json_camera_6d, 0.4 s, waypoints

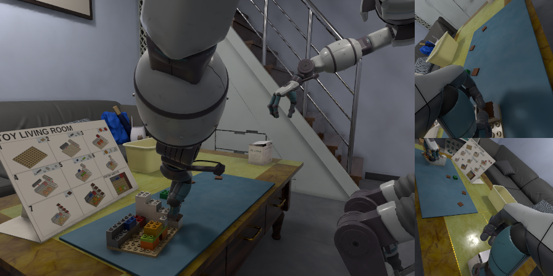R 377 -119 1339, -2 99 16, -98 2 -20, 50, tips 22 23 153, 30 93 155, 6 93 154. L -93 208 730, -25 96 15, 0 16 -99, 0, tips 24 -43 133, 27 -70 135, 9 -54 92. Camera 369, 1 -99 -16
{"right": {"position": [0.377, -0.119, 1.339], "rotation": [0.196, 0.161, -0.967, -0.980, 0.015, -0.196], "gripper": 0.050, "thumb": [0.022, 0.023, 0.153], "index": [0.030, 0.093, 0.155], "middle": [0.006, 0.093, 0.154]}, "left": {"position": [-0.093, 0.208, 0.730], "rotation": [0.968, 0.246, 0.037, -0.002, 0.158, -0.987], "gripper": 0.000, "thumb": [0.024, -0.043, 0.133], "index": [0.027, -0.070, 0.135], "middle": [0.009, -0.054, 0.092]}}

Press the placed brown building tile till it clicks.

{"right": {"position": [0.377, -0.119, 1.339], "rotation": [0.196, 0.161, -0.967, -0.980, 0.016, -0.196], "gripper": 0.050, "thumb": [0.022, 0.023, 0.153], "index": [0.030, 0.093, 0.155], "middle": [0.006, 0.094, 0.155]}, "left": {"position": [-0.093, 0.220, 0.731], "rotation": [0.967, 0.250, 0.036, -0.004, 0.160, -0.987], "gripper": 0.000, "thumb": [0.025, -0.045, 0.132], "index": [0.027, -0.071, 0.135], "middle": [0.009, -0.055, 0.093]}}
